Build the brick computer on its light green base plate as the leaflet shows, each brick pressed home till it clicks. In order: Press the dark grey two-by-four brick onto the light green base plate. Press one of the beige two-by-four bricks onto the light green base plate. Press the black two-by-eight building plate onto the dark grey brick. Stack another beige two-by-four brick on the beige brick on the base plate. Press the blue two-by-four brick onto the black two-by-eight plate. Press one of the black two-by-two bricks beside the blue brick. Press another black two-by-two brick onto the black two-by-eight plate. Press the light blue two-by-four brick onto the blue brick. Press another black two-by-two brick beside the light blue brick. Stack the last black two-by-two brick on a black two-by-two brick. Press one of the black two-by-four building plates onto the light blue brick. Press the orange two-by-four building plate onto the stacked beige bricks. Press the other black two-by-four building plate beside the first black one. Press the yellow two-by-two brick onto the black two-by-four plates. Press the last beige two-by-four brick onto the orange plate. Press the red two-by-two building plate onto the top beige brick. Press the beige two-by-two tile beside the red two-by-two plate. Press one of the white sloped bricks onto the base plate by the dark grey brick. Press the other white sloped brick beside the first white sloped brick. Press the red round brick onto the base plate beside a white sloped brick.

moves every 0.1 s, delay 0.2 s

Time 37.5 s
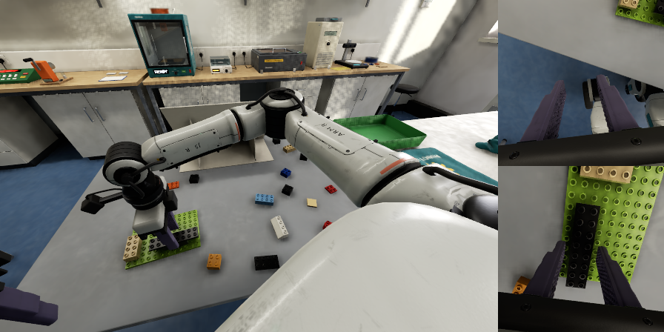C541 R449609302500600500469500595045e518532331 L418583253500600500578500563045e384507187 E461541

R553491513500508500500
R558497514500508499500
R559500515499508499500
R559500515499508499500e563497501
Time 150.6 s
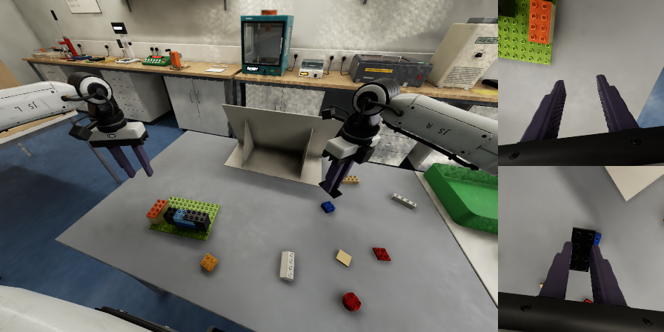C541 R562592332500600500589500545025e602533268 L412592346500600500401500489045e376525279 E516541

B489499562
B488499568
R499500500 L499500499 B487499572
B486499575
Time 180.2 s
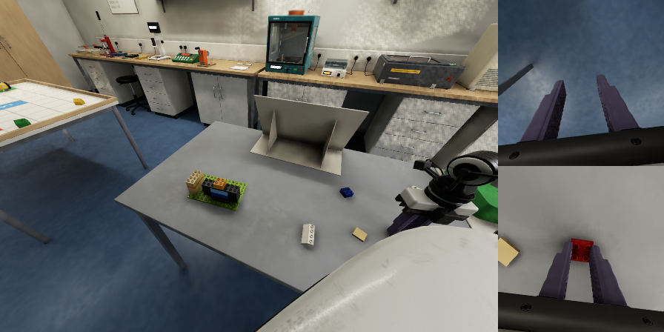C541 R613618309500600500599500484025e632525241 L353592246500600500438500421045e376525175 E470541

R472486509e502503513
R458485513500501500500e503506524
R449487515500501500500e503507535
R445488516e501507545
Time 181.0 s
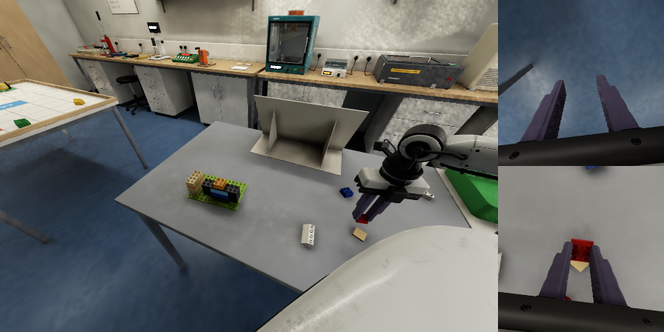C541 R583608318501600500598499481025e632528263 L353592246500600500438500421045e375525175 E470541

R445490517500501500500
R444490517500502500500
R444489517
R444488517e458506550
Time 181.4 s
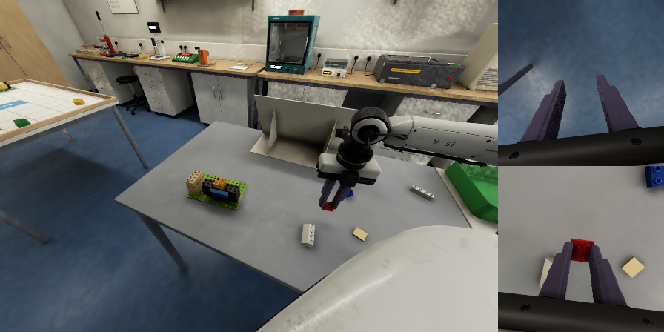C541 R558603325500600500598500479025e623533289 L353592246500600500438500421045e376525175 E470541

R444489517500501501500e455503544
R445489517e451501539
R444489517501501501500e449498534
R444489517501502500500
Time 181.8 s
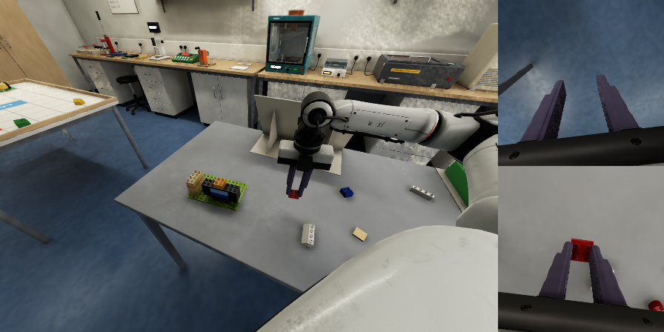C541 R533598333500600499597499477025e604536312 L353592246500600500438500421045e376525175 E470541

R444489518
R445489518501501501500
R445489517
R444489517501501501500
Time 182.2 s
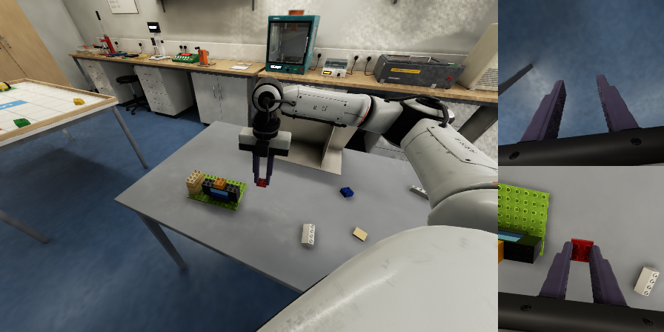C541 R505592342501600499597499475025e574534328 L353592246500600500438500421045e376525175 E470541

R444489518
R445489518501501501500
R445490518
R446492518502501501500
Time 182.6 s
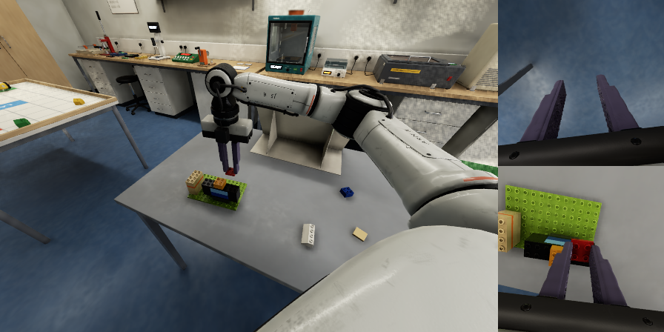C541 R483588348501600499596499474025e554532330 L353592246500600500438500421045e376525175 E470541

R452501516
R459510514502501501500
R473521511
R487528507
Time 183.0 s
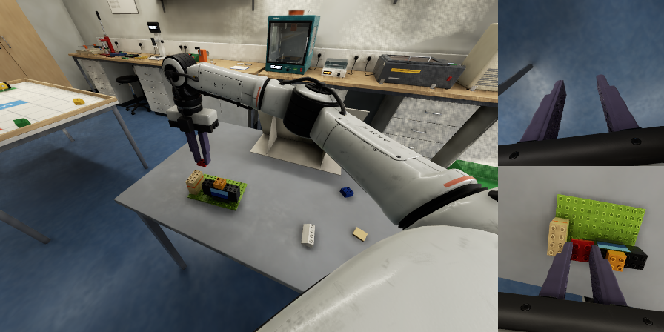C541 R460585355501600499596499472025e526529324 L353592246500600500438500421045e376525175 E470541

R496524504
R499515502
R500507501
hold
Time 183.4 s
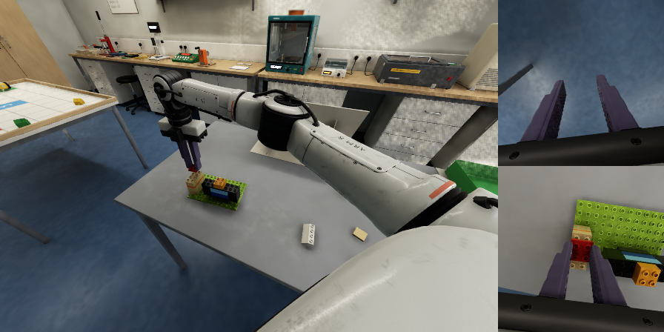C541 R452596357500600500596500471025e516533319 L353592246500600500438500421045e376525175 E470541

hold
hold
R500503500500501500500
R500506501
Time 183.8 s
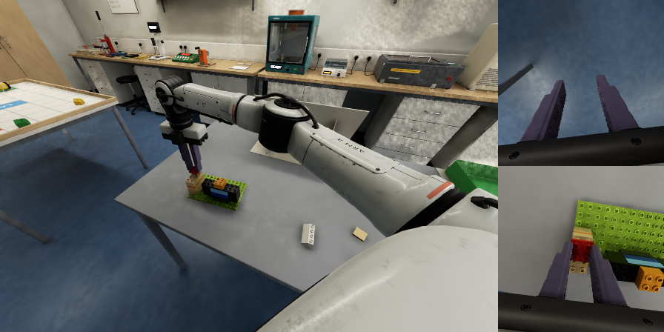C541 R452597358500600500596500471025e516533319 L353592246500600500438500421045e376525175 E470541

R501507501500501500500
R500506500
R500507500
R500509500
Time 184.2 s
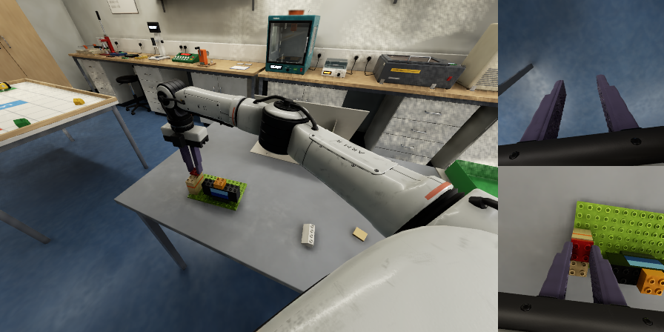C541 R452599358500600500595500470025e516535319 L353592246500600500438500421045e376525175 E470541

R500511500
R500512500
R500511500
hold
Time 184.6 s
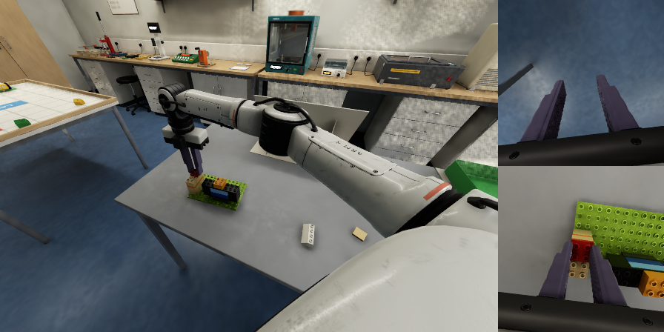C541 R452601358499600501595501470025e516535320 L353592246500600500438500421045e375525175 E470541

hold
R500506500
R500501500
R500500500
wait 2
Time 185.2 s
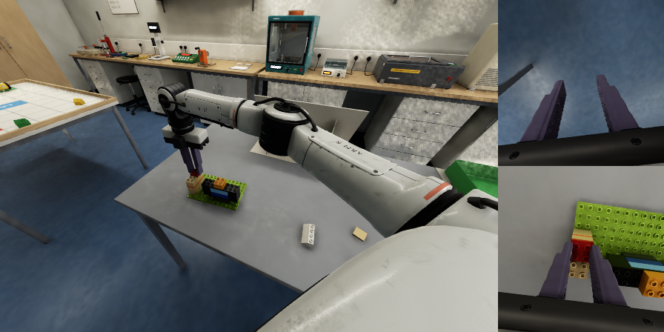C541 R452600358500600500595500470025e517535319 L353592246500600500438500421045e376525175 E470541

R500500500499500500527
hold
hold
hold
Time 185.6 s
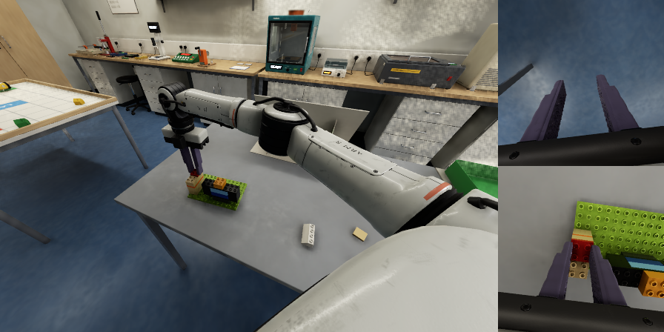C541 R452600358500600500595500470025e516535319 L353592246500600500438500421045e376525175 E470541

hold
hold
R500495500
R500487500
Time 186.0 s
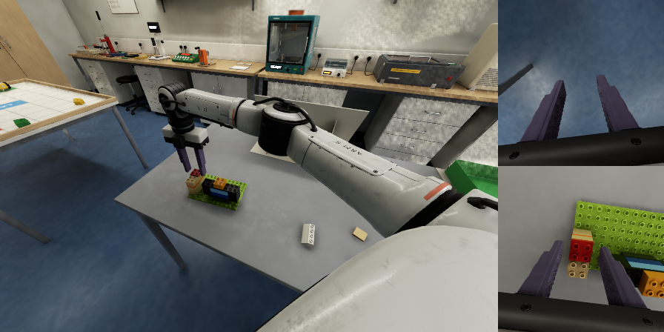C541 R452600358500600500595500470052e516535319 L353592246500600500438500421045e376525175 E470541

R500473500
R500457500
R507452497500501500500
R520458492500502499500
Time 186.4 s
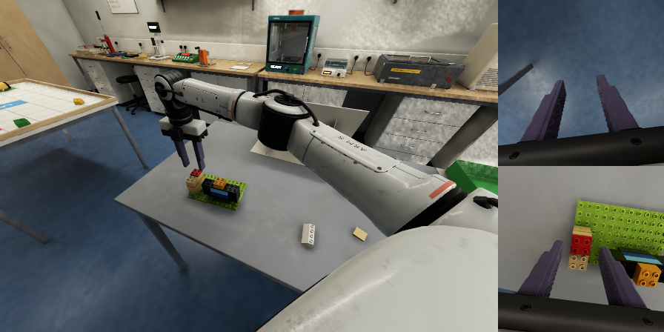C541 R452592358500600500595500470052e516532319 L353592246500600500438500421045e376525175 E470541

R534476488500504499500
R542497484500505500500
R547510482499505500500
R552514481499505500500
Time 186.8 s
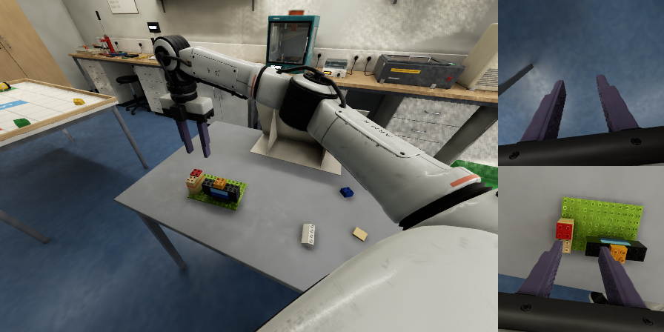C541 R465577353500600501594501465052e534525326 L353592246500600500438500421045e376525175 E470541

R555516479499506500500
R557516478498506499500
R557516478498506499500
R556516478498506499500
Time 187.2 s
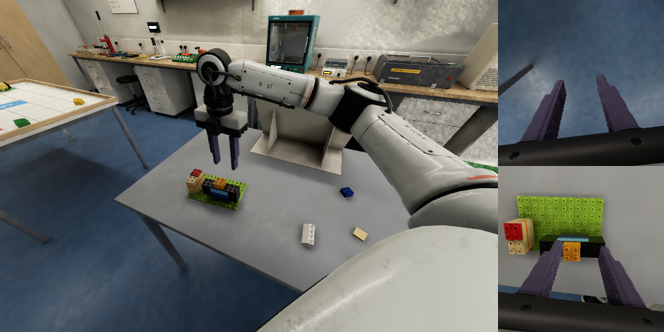C541 R488583344499600501590501457052e561531330 L353592246500600500438500421045e375525175 E470541

R556516478499506499500
R557516478499506499500
R557515478498506500500
R556515478498506500500
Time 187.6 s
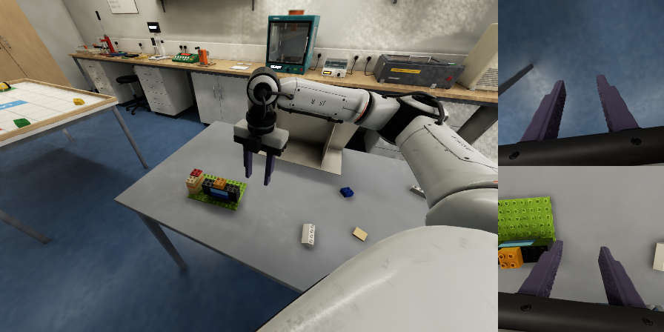C541 R510589336500600501587501450052e581534326 L353592246500600500438500421045e376525175 E470541

R556516478499506499500
R556516479499506499500
R556515479499506499500
R556514478499506499500
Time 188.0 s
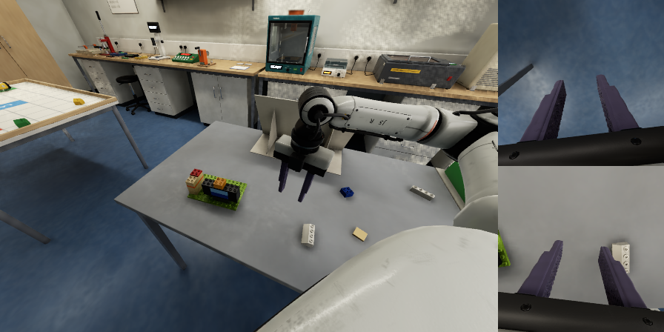C541 R538597326499600501581501441052e611535306 L353592246500600500438500421045e376525175 E470541

R556514478499506499500
R556515479500506500500e531490433
R555515480500506500500e524489430
R553516480499506500500e514488436
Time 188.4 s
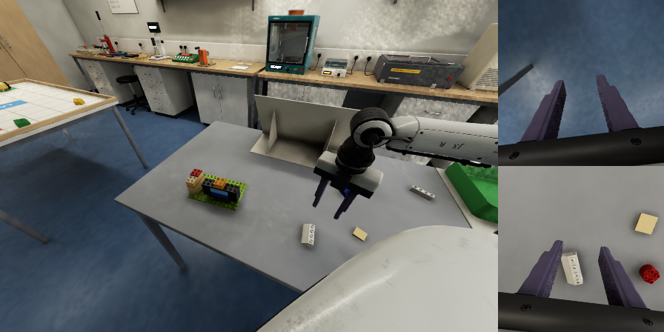C541 R563603316500600500575501434052e628531278 L353592246500600500438500421045e376525175 E470541

R549519481499506499500e507488445
R533525488e502493468
R517529494500502499500
R507522498
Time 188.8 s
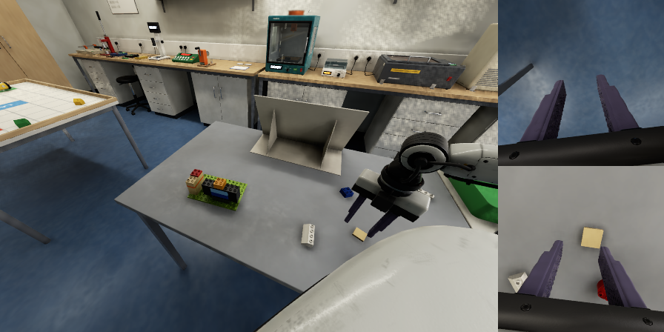C541 R583612309499600500570500428052e632526255 L353592246500600500438500421045e375525175 E470541

R502513499
R500506500
hold
hold
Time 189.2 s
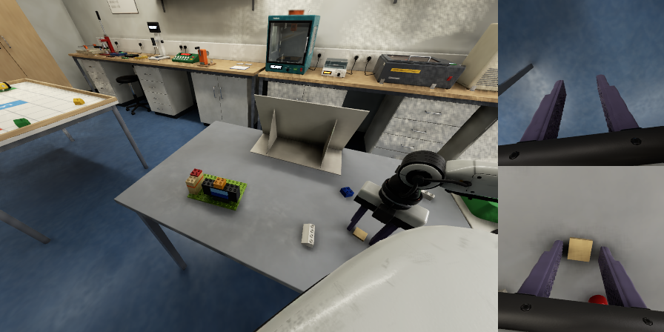C541 R585619308500600500569500428052e632526256 L353592246500600500438500421045e376525175 E470541

R500499500500500500460
R500500501500499500460
R500501503500499500460
hold
R500500500500500500460
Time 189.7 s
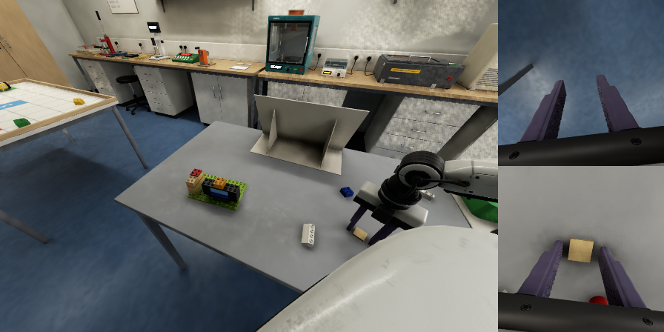C541 R585619309500600500570500428051e632526257 L353592246500600500438500421045e376525175 E470541

R500500500500500500469
hold
hold
R500498500
R500492500
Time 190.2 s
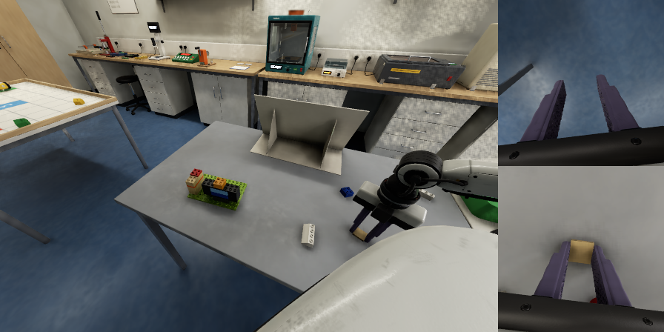C541 R585619309500600500570500428031e632526257 L353592246500600500438500421045e376525175 E470541

R499483500
R494469501
R485460504500499500500e500505505
R468469510500496500500e499511530
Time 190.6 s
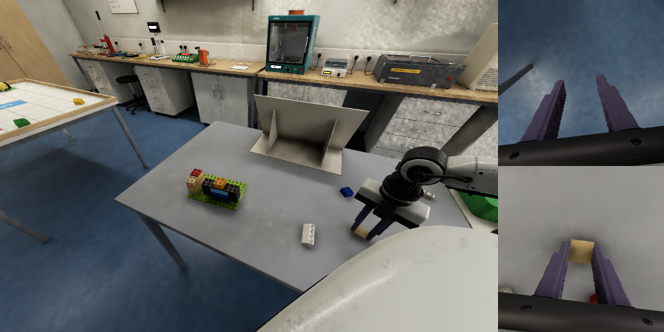C541 R585615309500600500570500428031e632525255 L353592246500600500438500421045e376525175 E470541

R452483515500495500500
R444490517499494500500
R443491517499494500500
R443491518500494501500
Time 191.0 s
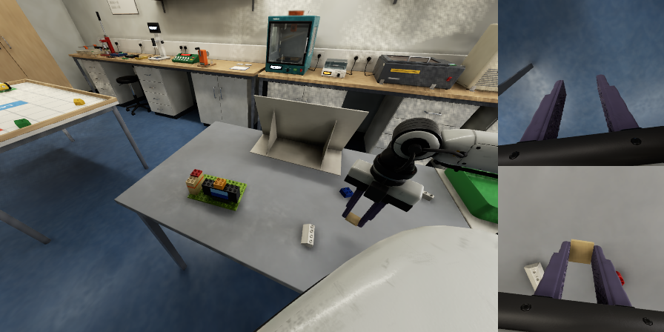C541 R568602314500600500574500432031e629530276 L353592246500600500438500421045e375525175 E470541

R444491518501494501500
R444491517501494501500
R443491517500494501500
R443491517500494501500
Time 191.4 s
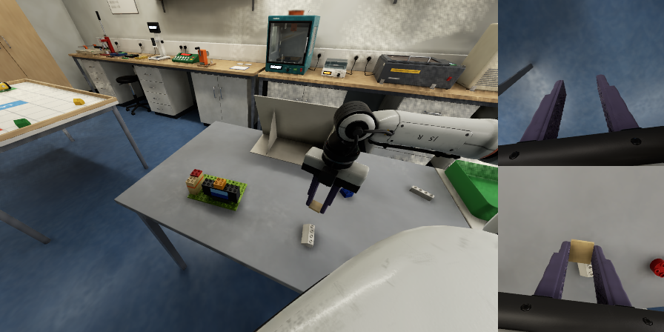C541 R543598321500600500580500440031e613535304 L353592246500600500438500421045e376525175 E470541

R444492517501494500500e449500538
R445492517501494500500e445497532
R444491517501494501500
R444491517501494501500
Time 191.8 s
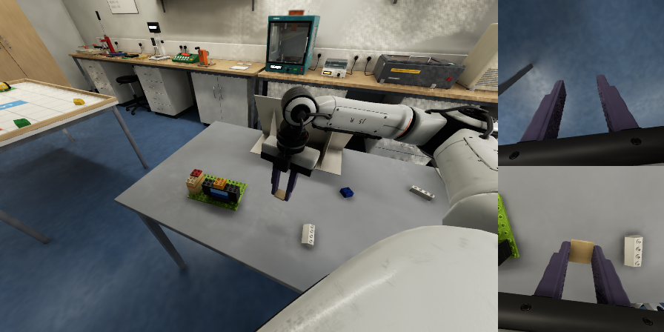C541 R521595328501600499584499446031e595537319 L353592246500600500438500421045e376525175 E470541

R444491518501494501500
R444492518501494501500
R444492518501494501500
R444491518501494501500
